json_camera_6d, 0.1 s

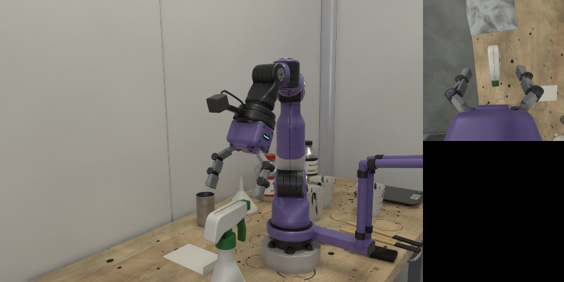R 32 82 582, -31 93 -21, -73 -10 68, 82. Camera 1372, -3 -98 -17
{"arm": {"position": [0.032, 0.082, 0.582], "rotation": [-0.607, -0.361, -0.708, -0.731, -0.095, 0.676], "gripper": 0.082}}

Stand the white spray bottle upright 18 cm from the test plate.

{"arm": {"position": [0.028, 0.101, 0.582], "rotation": [-0.602, -0.361, -0.712, -0.736, -0.094, 0.670], "gripper": 0.082}}
